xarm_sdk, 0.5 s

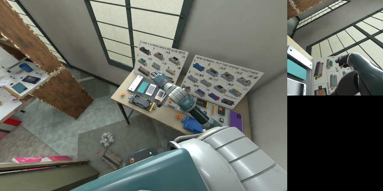R 504 -247 184, 62 -19 -76, 74 44 50, 96, tips 15 -12 123, 21 106 124, 4 106 125, -13 107 122, -28 104 102. Base. Head -18 57. Camera 117 -26 691, 51 -17 -84, -32 -95 0
arm.set_servo_cartesian([504.4, -247.2, 184.0, 146.4, 24.5, 105.4])
arm.set_gripper_position(850)
arm.move_thumb(15.0, -12.0, 123.1)
arm.move_index(21.1, 105.7, 124.2)
arm.move_middle(4.0, 106.3, 125.3)
arm.move_ring(-12.5, 106.7, 121.6)
arm.move_little(-28.1, 104.4, 102.2)
base.move(0.0, 0.0, 0.0)
head.move(-18.4, 57.3)

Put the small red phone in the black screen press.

arm.set_servo_cartesian([492.3, -224.9, 166.3, 148.3, 28.9, 111.1])
arm.move_thumb(14.9, -12.0, 123.1)
base.move(-0.1, 0.0, 0.0)
